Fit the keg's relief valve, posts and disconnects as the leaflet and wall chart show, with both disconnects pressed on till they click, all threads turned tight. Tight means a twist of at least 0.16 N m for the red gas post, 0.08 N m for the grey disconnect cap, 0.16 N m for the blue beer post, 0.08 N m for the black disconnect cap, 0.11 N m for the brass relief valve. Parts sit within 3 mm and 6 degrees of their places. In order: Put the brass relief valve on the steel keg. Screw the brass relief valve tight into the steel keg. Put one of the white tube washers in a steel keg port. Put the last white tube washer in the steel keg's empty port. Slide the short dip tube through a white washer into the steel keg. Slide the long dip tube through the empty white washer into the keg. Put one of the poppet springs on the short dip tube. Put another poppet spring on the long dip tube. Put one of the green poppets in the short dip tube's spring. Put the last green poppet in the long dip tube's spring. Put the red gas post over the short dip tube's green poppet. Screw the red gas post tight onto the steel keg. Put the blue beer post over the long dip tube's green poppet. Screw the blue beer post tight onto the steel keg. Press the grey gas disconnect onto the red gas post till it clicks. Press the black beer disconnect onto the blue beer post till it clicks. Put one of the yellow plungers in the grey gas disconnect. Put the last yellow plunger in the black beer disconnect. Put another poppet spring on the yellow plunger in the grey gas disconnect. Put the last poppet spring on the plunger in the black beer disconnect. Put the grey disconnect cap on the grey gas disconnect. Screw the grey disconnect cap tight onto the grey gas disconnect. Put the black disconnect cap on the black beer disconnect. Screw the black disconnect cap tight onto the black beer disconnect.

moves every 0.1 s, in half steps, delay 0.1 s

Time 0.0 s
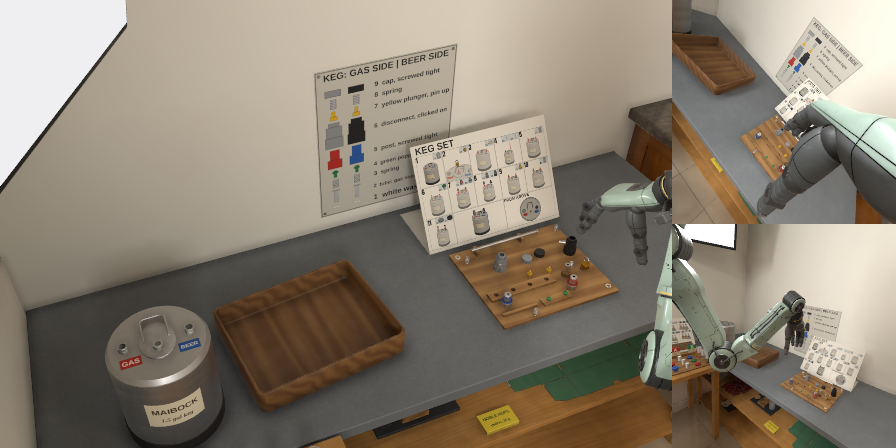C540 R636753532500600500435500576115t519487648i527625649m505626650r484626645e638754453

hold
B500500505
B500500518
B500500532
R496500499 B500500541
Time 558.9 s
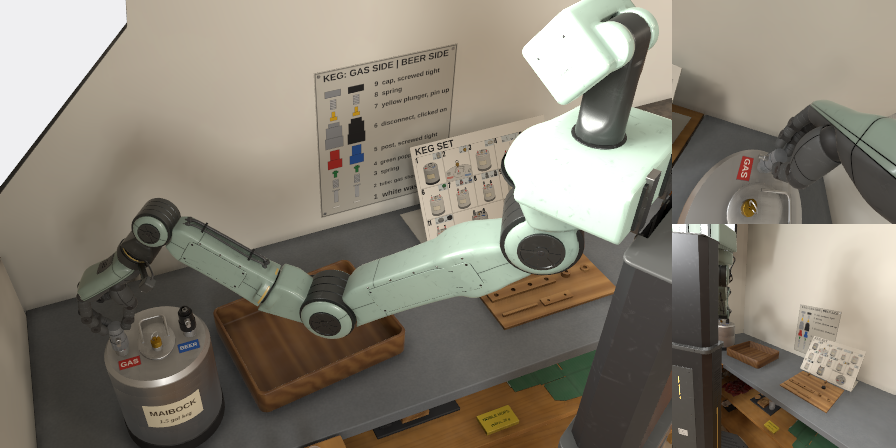C540 R383760490500600499401500512020t518535648i530574649m508573649r487550571e490738474

R499498499501576499500r500501497
R499500499503576500500
R499500499503576500500
R499498499501576499500t503512497r500501499
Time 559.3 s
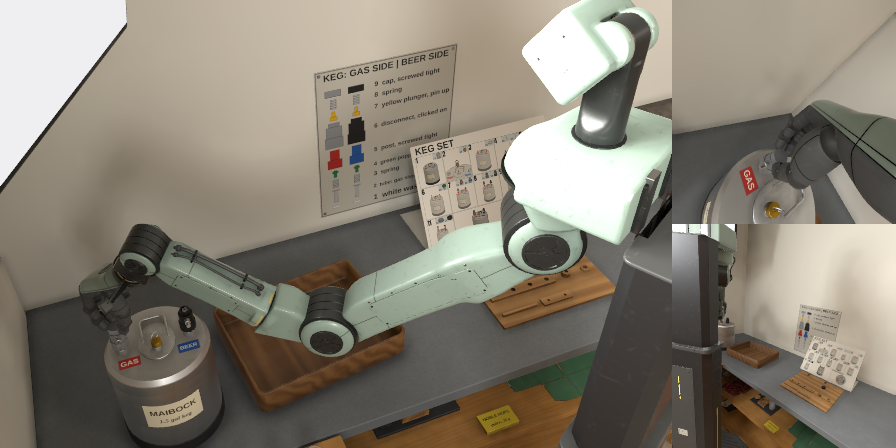C540 R384760490500600499420501560020t518535648i530574650m508573649r487551568e489738467

R499500499501574499500
R499500499504566498500
R499498499503558497500
R496498499501554499500
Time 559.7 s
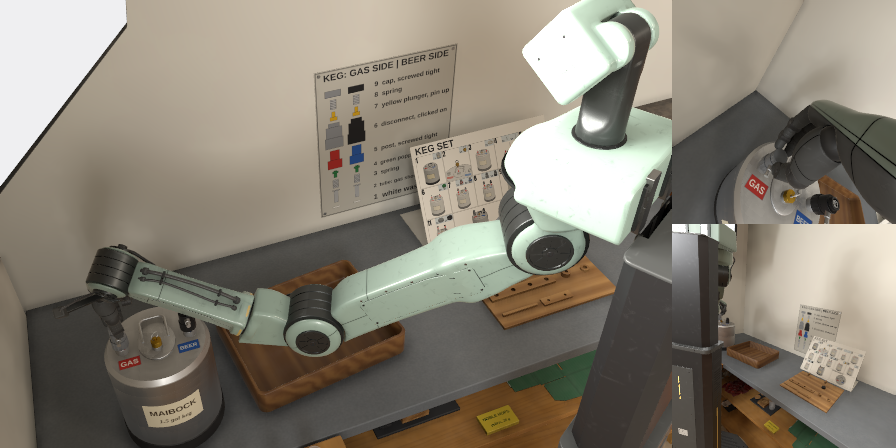C540 R384760490500600499467501594020t518535648i530574650m508573649r487552567e481726460

R497498500501544499500t502507499i500497499m500497499
R499498499501526499500t501501500i500499500m500499500
R499500499500512500500t501500500i500501500m500501500
Rt501500500
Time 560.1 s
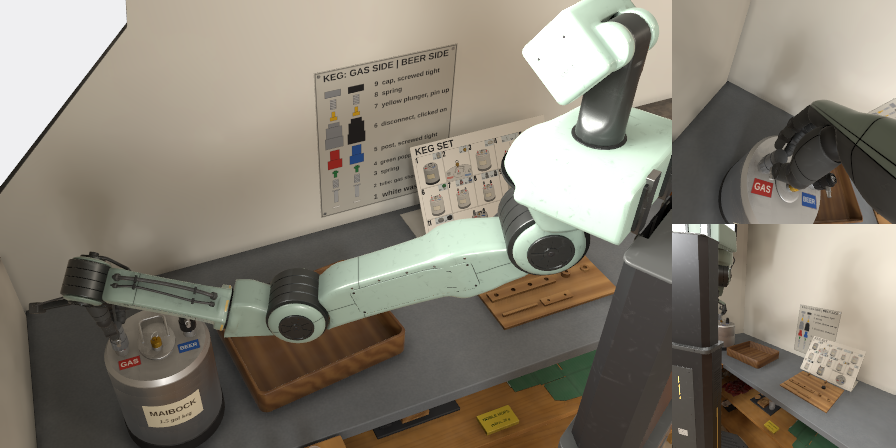C540 R384760490500600500488500599022t518534648i531574650m508574650r487552567e476718458

R499500499500492500500t501500500i500502500m500501500
R499500499501470499500t501499500
R500500500501454499500t500497500i500503500m500503500
R501500501500450500500m500503499
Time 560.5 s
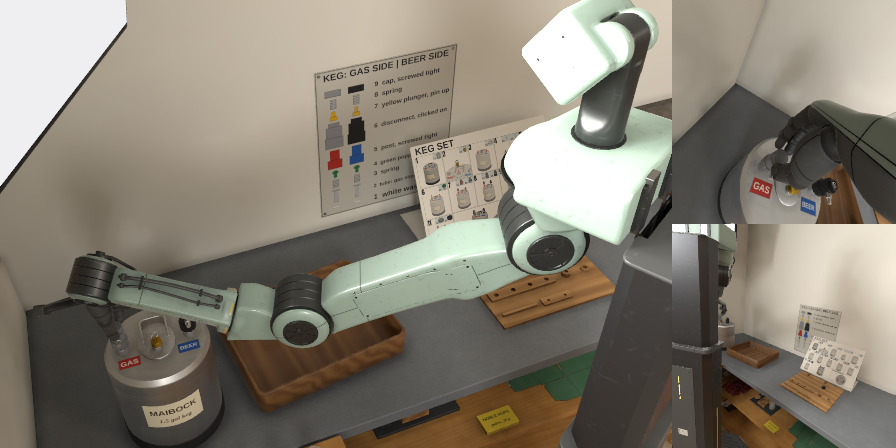C540 R383760490500600500469500595026t518532649i531577650m508576650r487552567e480725459

R501500501497442500500t500499500
R501502501499432499500t500501500i500502500m500502500r500499503
R500502500500426500500t501501500i500502500m500502501r500499506
R501500501499426501500r500499506
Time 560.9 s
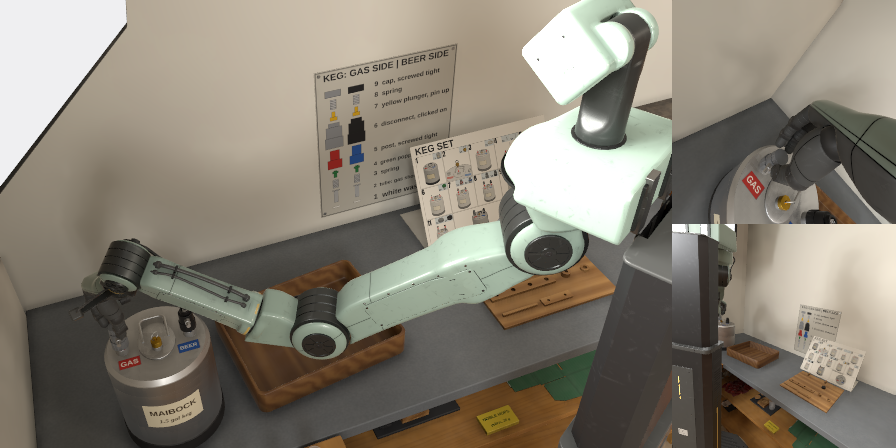C540 R383760490501600500432500574029t518531649i531579650m508579649r487551569e485734462

R501500501499426501500r500499507
R500500500497424500500r500499506
R499500501497424500500r500499505
R500500503497426500500
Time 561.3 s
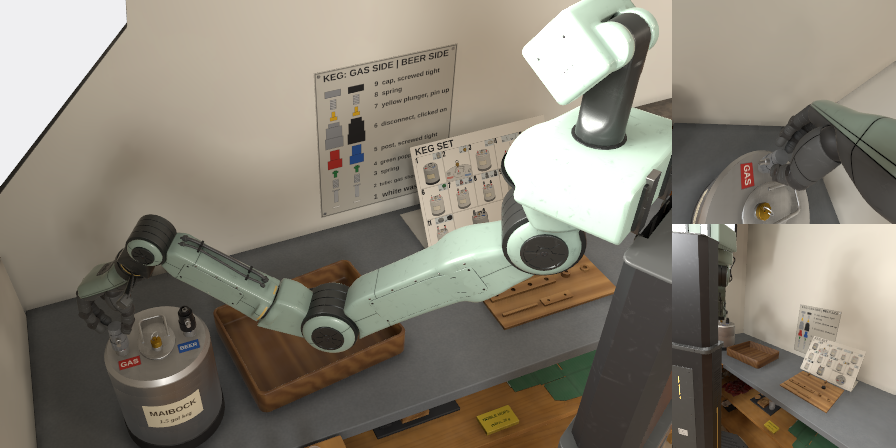C540 R383760490501600501403500524030t519531649i531580650m508580650r487549578e490739470

R500500503497426500500r500499501
R499500501497426500500
R500500500497432500500
R501498501497440500500
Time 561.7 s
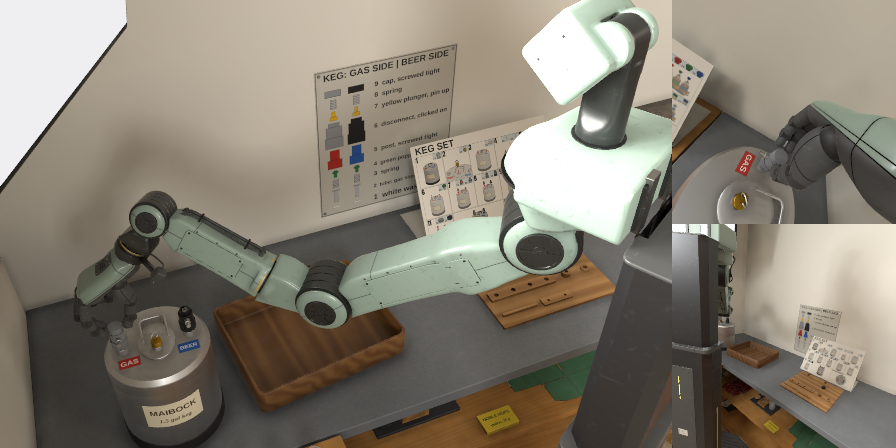C540 R383760490500600501405500467030t519531649i531580650m508580650r487548579e488733480

R501500501497444500500
R500500500499450499500t500502500i500498500m500498500
R501498501499468499500t500505500i500495500m500495500
R501498499499486499500i500495500
